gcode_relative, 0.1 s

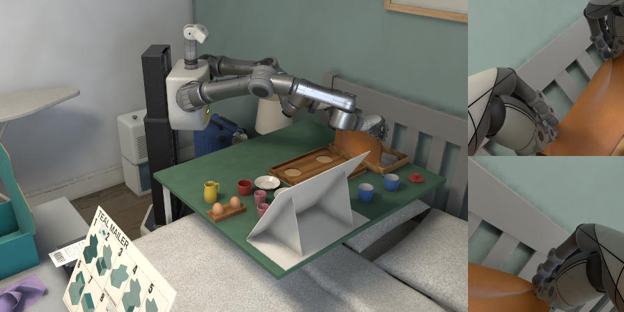R 890 -363 160, 49 22 -84, 76 36 54, 0, tips 18 47 133, 26 57 136, 6 58 134, -11 52 131. L 745 -238 162, 42 12 -90, -87 -25 -43, 0, tips 18 -48 132, 25 -60 135, 6 -57 134, -11 -54 132. Base. Camera 446 -2113 978, -8 88 -47, 100 8 -1

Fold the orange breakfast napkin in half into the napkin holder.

T1 G91 G1 X1.7 Y1.4 Z-5.5 A-0.9 B0.1 C0.2 S0.0
T2 G91 G1 X1.7 Y2.3 Z-6.0
